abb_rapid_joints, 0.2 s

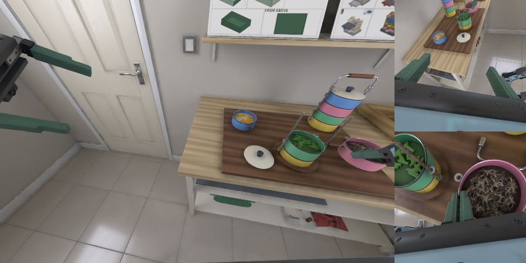R joints -4 70 44 108 -95 75 -14, 438 -545 110, 54 18 -82, 31 -95 0, 4. L joints 90 66 -24 122 124 -73 140, 394 203 358, 22 -84 -49, -92 -2 -39, 110. Torso joints 430. Base. Head -1 43. Camera 185 -2 464, 73 -2 -68, -3 -100 0
T_ROB_R: MoveAbsJ [-4.2,70.0,44.2,107.9,-94.5,74.8,-14.3], vmax, fine, tool0;
T_ROB_R: g_MoveTo 3.6;
T_ROB_L: MoveAbsJ [89.8,65.8,-23.7,122.2,123.7,-73.0,139.5], vmax, fine, tool0;
T_ROB_L: g_MoveTo 110.0;
Set_torso [429.5];
Set_base [0.0,0.0,0.0];
Set_head [-1.5,43.0];

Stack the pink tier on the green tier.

T_ROB_R: MoveAbsJ [-3.1,71.8,46.4,107.7,-92.8,77.9,-14.0], vmax, fine, tool0;
T_ROB_R: g_MoveTo 0.4;
T_ROB_L: MoveAbsJ [89.7,65.9,-23.6,122.2,123.8,-73.0,139.4], vmax, fine, tool0;
